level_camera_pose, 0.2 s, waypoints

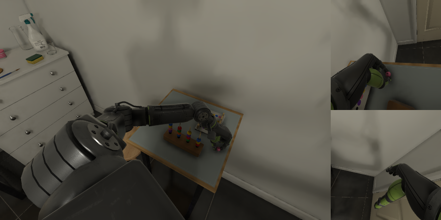R 512 241 -13, 0 100 0, 78 0 62, 96, tips 15 -12 123, 21 106 124, 4 106 125, -13 107 122, -28 104 102. L 235 621 371, 0 99 -16, -100 -1 -6, 5, tips 15 -32 124, 15 -61 125, 6 -44 67, -10 -41 59, -21 -41 54. Base. Head 51 46. Camera 635, 0 72 70, 100 0 0
R628560247500600500578500562096t500500500i500500500m500500500r500500500l500500500 L559655343500599484400499494005t500500500i500500500m500500500r500500500l500500500 B500500500 E500500

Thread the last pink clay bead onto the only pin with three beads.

L559655343500599484400499494000t501492498i501506498m500500499 E499500
